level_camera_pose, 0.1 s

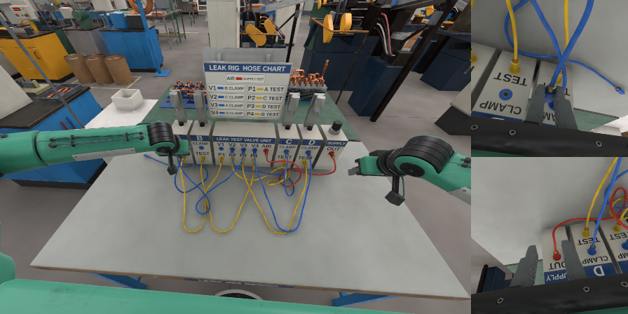R 410 446 369, 3 86 50, -100 0 6, 34. L -225 500 506, -2 86 51, -100 0 -5, 14. Base. Camera 1460, 0 71 70, 100 0 0
R602612342503586550400500506034 L444625376498586551400500495014 B500500500

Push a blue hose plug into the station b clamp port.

R603611342 L455626379502586551400500503000
